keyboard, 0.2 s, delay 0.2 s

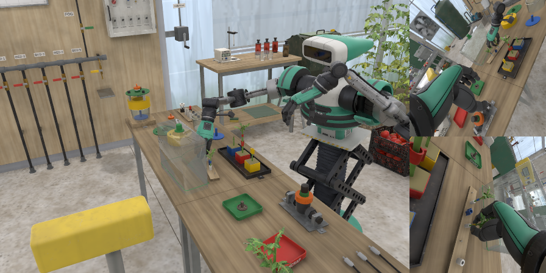R -34 686 1328, -25 97 1, -3 1 -100, 21, tips 21 39 123, 21 57 125, 4 93 125, -12 93 121, -27 95 107. L 314 464 1106, -6 100 -4, 98 5 -19, 58, tips 15 -10 125, 21 -83 126, 4 -83 126, -12 -84 122, -28 -85 109. Base. Camera 743, -2 42 91, 100 5 0

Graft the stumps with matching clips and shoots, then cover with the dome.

R> r7 x16 L> x1
